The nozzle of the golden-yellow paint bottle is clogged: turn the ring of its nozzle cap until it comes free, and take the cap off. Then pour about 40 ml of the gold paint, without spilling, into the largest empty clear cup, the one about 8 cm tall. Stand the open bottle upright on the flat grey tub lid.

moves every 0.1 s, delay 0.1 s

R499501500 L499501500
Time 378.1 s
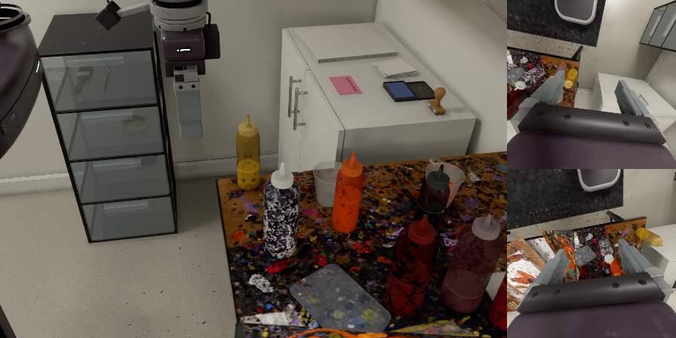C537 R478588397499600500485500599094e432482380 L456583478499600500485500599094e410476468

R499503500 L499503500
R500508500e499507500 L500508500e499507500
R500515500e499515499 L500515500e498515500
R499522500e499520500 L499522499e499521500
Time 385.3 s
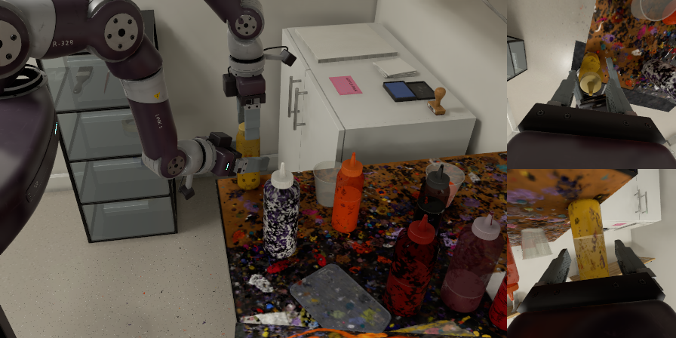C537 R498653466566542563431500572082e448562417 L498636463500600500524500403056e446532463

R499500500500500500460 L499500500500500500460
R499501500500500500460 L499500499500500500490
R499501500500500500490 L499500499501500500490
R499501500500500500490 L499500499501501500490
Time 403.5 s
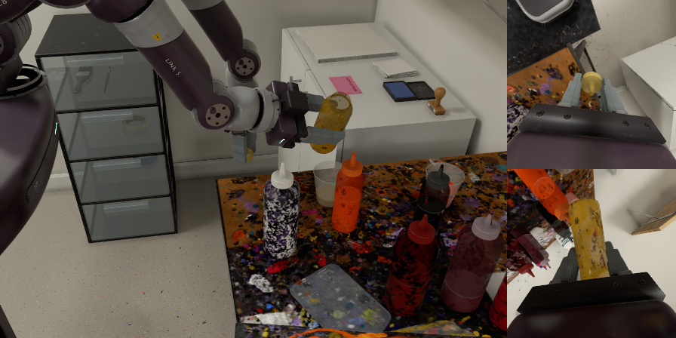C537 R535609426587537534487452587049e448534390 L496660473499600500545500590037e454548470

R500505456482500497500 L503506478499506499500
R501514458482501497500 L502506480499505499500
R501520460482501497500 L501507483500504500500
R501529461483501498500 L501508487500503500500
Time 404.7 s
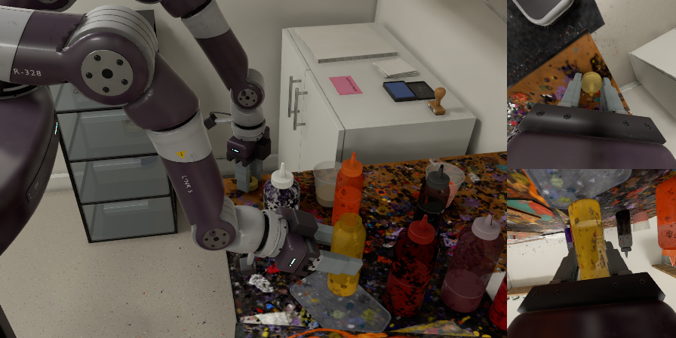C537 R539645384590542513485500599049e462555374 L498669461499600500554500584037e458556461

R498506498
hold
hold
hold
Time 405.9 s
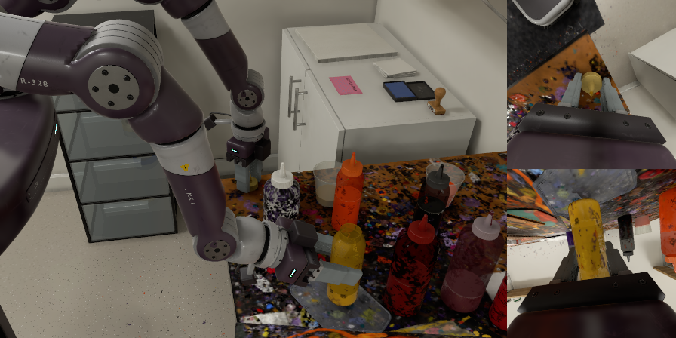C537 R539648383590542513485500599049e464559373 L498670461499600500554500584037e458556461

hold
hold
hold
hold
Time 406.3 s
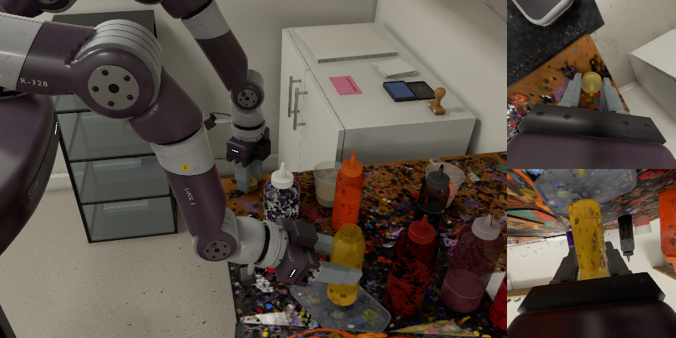C537 R539648383590542513485500599049e464559373 L498670461499600500554500584037e458556461

hold
hold
hold
hold
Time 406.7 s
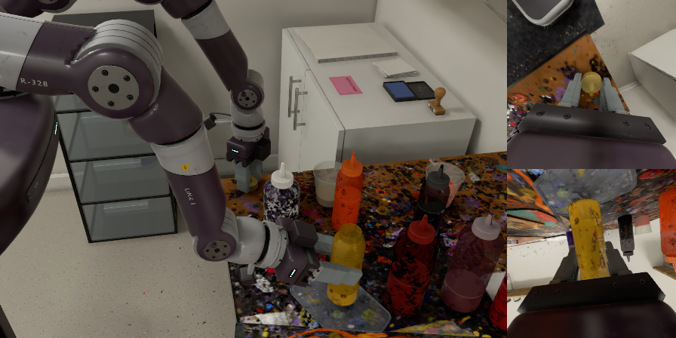C537 R539648383590542513485500599049e464559373 L498670461499600500554500584037e458556461

hold
R499503500
R499506500
R499508500
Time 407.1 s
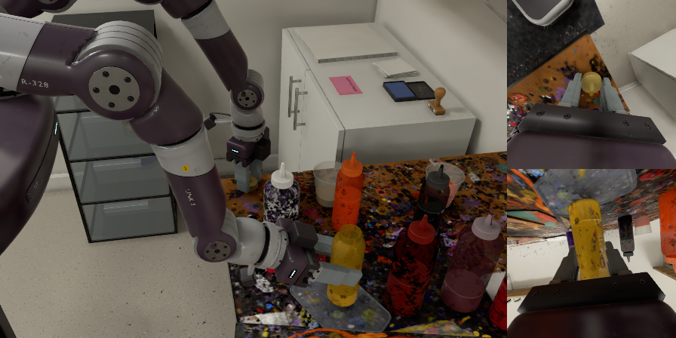C537 R539649383590542513485500599049e464559373 L498670461499600500554500584037e458556461

R499509500
R499507500
R499505500
hold
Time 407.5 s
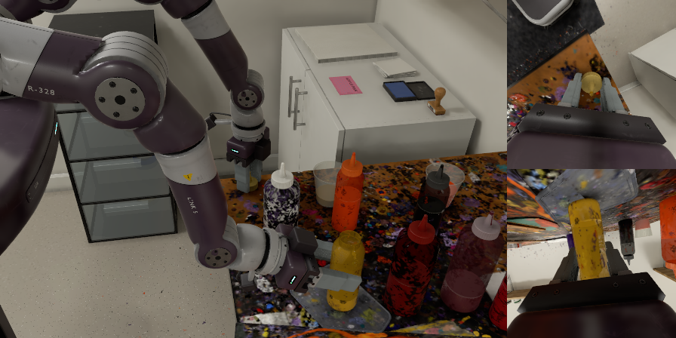C537 R539652383590542513485500599049e465562373 L498670461499600500554500584037e458556461

hold
hold
hold
hold
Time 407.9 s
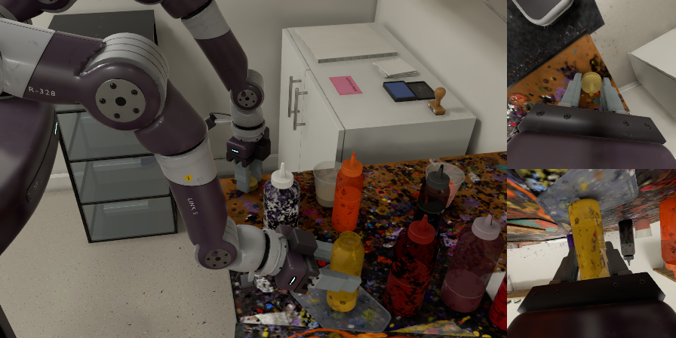C537 R539652383590542513485500599049e465563373 L498670461499600500554500584037e458556461

hold
hold
hold
hold
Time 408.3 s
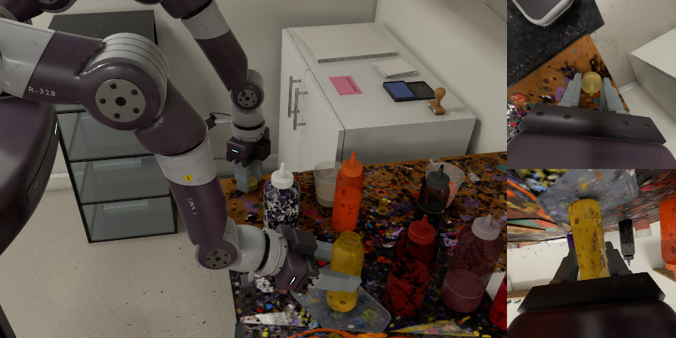C537 R539652383590542513485500599049e465563373 L498670461499600500554500584037e458556461

hold
R499502500500499500523 L499500500500500500519
hold
R499500500500500500500 L499501500
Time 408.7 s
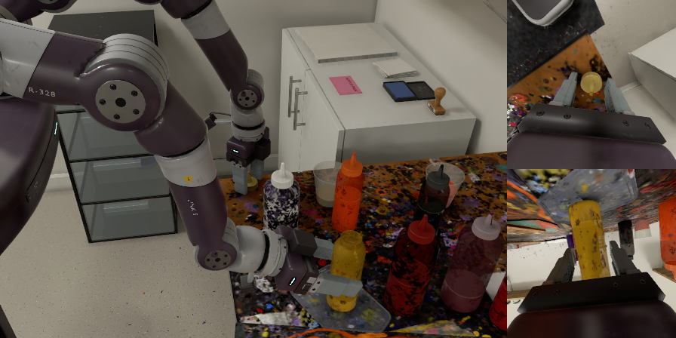C537 R539653383590542514485500599072e465563373 L498670461499600500554500584056e458556461

hold
R499500500
hold
hold
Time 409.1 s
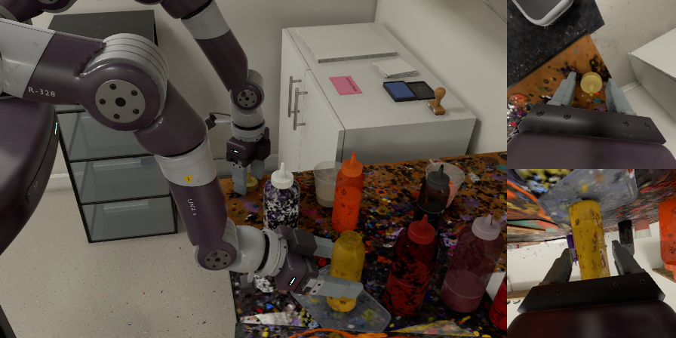C537 R539652383590542514485500599072e465563373 L497670461499600500554500584056e458556461

hold
R492498499 L499492500
R483495498 L499482500
R474491497 L499472500
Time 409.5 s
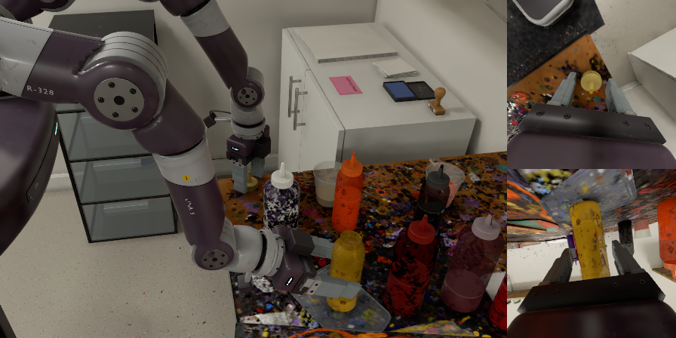C537 R537652383590542514485500599072e465562373 L498667461499600500554500584056e457555461

R469489496 L499467500
R468488495 L499464500
R470487496 L499465500
R476487497 L499471500
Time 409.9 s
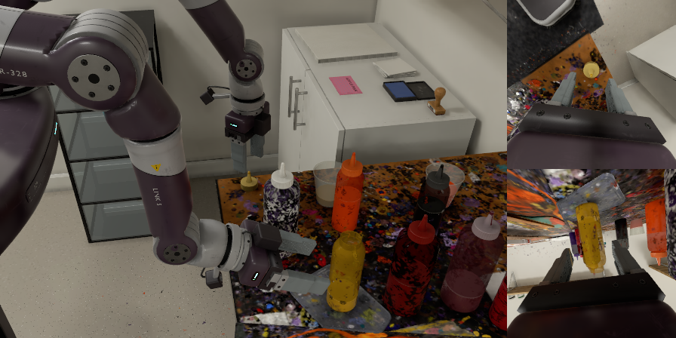C537 R524646381590542514485500599072e460555372 L498653461500600500554500584056e453545461

R483489497 L499478500
R491494498 L499489500
L500497500
hold
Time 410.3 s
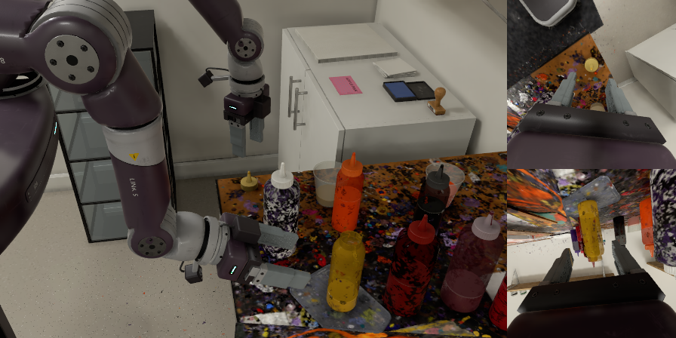C537 R518642380590542514485500599072e456550371 L497645461499600500554500584056e449538461

hold
hold
hold
hold
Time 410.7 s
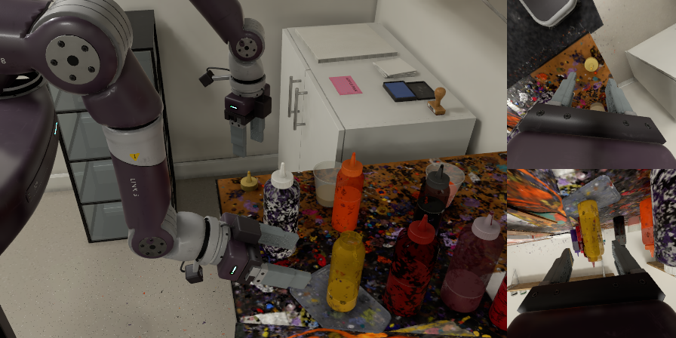C537 R518642380590542514485500599072e456550371 L498645461499600500554500584056e449538461

hold
hold
hold
hold
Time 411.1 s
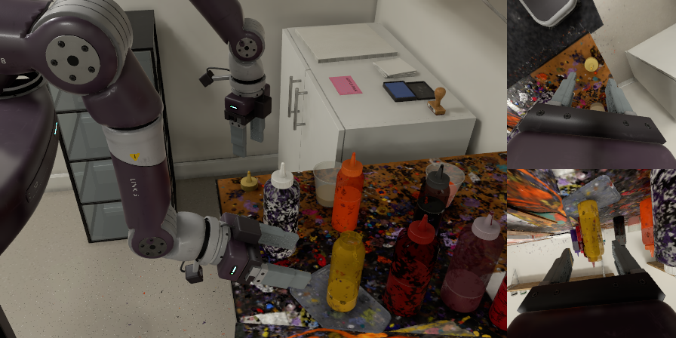C537 R518642380590542514485500599072e456550371 L498645461499600500554500584056e449538461

hold
hold
hold
hold
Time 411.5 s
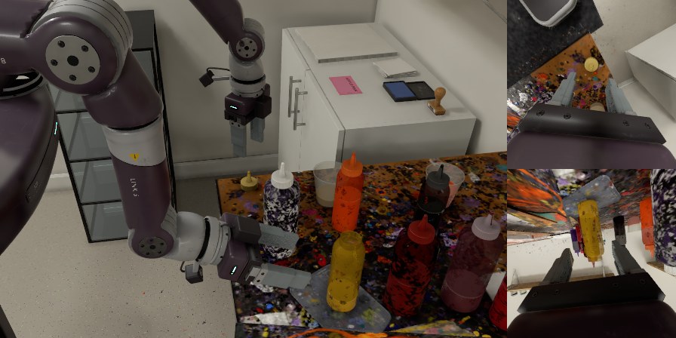C537 R518642380590542514485500599072e456550371 L498645461499600500554500584056e449538461

hold
hold
hold
hold
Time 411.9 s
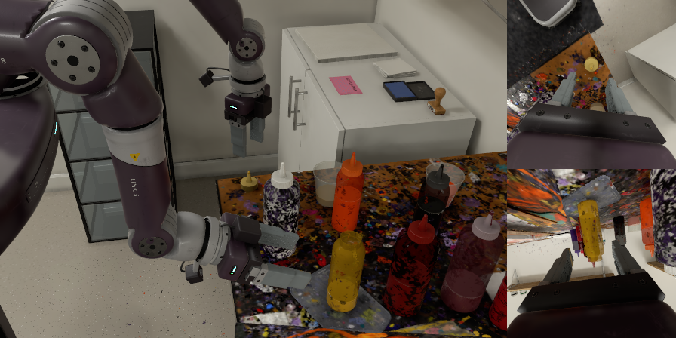C537 R518642380590542514485500599072e456550371 L498645461499600500554500584056e449538461

hold
hold
hold
hold
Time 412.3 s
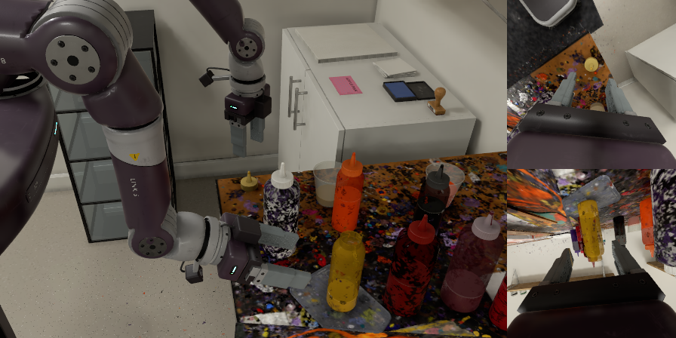C537 R518642380590542514485500599072e456550371 L498645461499600500554500584056e449538461

hold
hold
hold
hold
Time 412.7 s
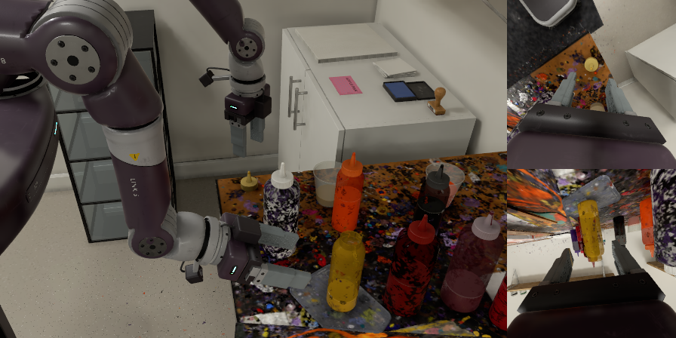C537 R518642380590542514485500599072e456550371 L498645461499600500554500584056e449538461

done
